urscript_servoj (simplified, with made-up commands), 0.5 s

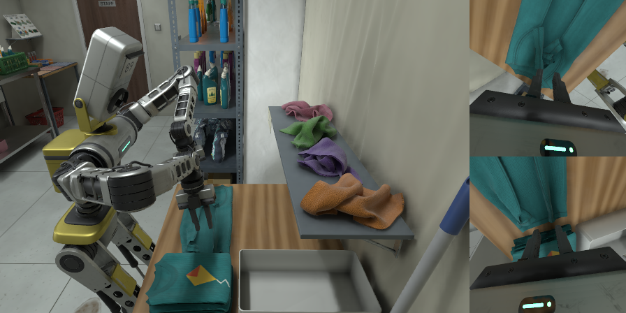R joints 113 40 -113 126 -94 84 -6, 382 -173 934, 21 -21 -96, 98 1 21, 30. L joints 125 29 -119 133 -85 68 26, 324 104 943, 20 7 -98, -93 -30 -21, 21. Torso joints 372. Base. Camera 497 -945 1559, -2 89 -45, 100 2 -1
right: servoj([1.9714, 0.7011, -1.9791, 2.1917, -1.6422, 1.4636, -0.1095])
right: rq_move(185)
left: servoj([2.1834, 0.5021, -2.0722, 2.3284, -1.4833, 1.1816, 0.4451])
left: rq_move(207)
set_torso([0.372])
set_base([0.000, 0.000, 0.0000])

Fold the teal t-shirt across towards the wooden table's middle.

right: servoj([1.9671, 0.7135, -1.9729, 2.0856, -1.5530, 1.4426, -0.0547])
right: rq_move(178)
left: servoj([2.1226, 0.5471, -2.1045, 2.2590, -1.4615, 1.1596, 0.3680])
left: rq_move(214)
set_base([0.000, 0.000, -0.0003])
